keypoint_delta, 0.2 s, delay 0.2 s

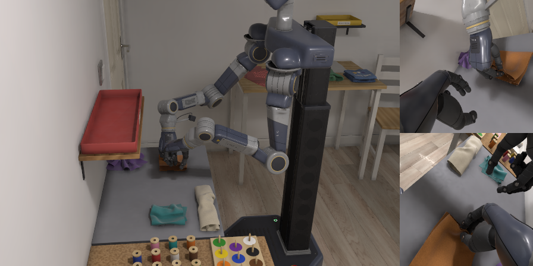R -114 910 1555, -1 98 20, 6 20 -98, 0, tips 16 44 122, 25 55 125, 7 55 124, -10 43 56, -22 42 51. L -93 840 1423, -12 99 7, 86 14 -49, 40, tips 15 -20 124, 24 -74 125, 7 -75 125, -10 -40 66, -21 -39 60. Base. Camera 942, 0 44 90, 100 0 0

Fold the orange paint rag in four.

R500504497501501502501501502t501514494i497490496m499492496r500499500l501499501 L500500500496499502504501498t500500500i500501500m500500500r500500500l500500500 B500500500
